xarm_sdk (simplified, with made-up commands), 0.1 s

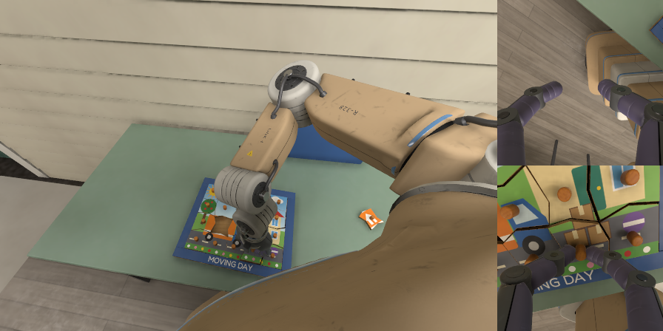R 214 -133 44, 0 0 -100, -87 -50 0, 8, tips 0 -12 146, 0 12 147. L 319 289 326, 0 -1 -100, -4 -100 1, 35, tips 0 26 146, 0 -26 146. Base. Head -31 52. Camera 85 -38 627, 53 -32 -78, -52 -85 0
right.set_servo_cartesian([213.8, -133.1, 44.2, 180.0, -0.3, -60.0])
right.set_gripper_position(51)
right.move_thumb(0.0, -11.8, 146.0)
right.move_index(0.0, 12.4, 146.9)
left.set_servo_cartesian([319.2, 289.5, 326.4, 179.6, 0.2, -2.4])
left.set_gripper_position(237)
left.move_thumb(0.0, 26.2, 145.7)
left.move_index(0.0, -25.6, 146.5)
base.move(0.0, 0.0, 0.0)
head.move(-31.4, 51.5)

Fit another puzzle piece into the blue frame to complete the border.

right.set_servo_cartesian([213.5, -133.3, 38.3, 180.1, -0.3, -60.0])
right.set_gripper_position(0)
right.move_thumb(0.0, -6.9, 144.0)
right.move_index(0.0, 4.2, 144.2)
left.set_servo_cartesian([319.2, 289.3, 326.4, 179.5, 0.2, -2.4])
left.set_gripper_position(240)
left.move_thumb(0.0, 27.0, 145.8)
left.move_index(0.0, -25.7, 146.4)
